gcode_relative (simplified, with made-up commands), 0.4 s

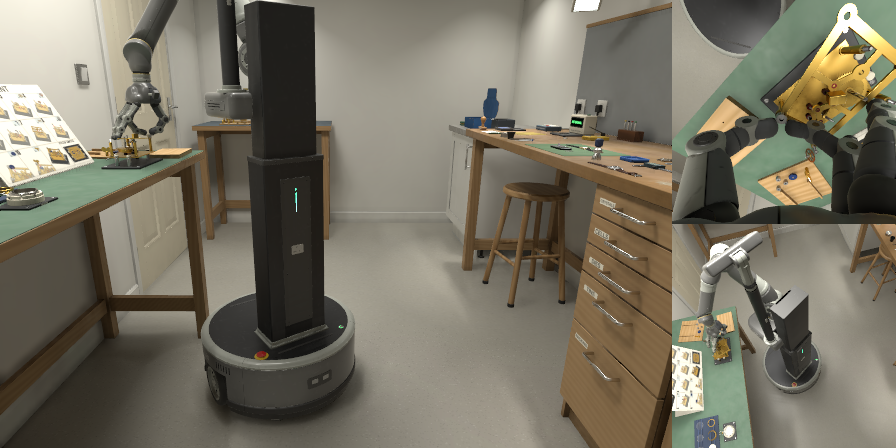R 286 345 978, 0 2 -100, -18 98 2, 8, tips 0 -20 158, 30 111 168, 0 11 160, -30 100 174. Base. Camera -1385 684 1130, 79 -54 -30, -57 -82 0

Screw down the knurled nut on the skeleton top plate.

G91 G1 X0.0 Y0.0 Z0.0 A0.0 B0.0 C0.0 S16.8
M100 (thumb) 0.0 -2.9 -0.1
M100 (index) 0.0 0.8 -0.3
M100 (middle) 0.0 3.0 -0.1
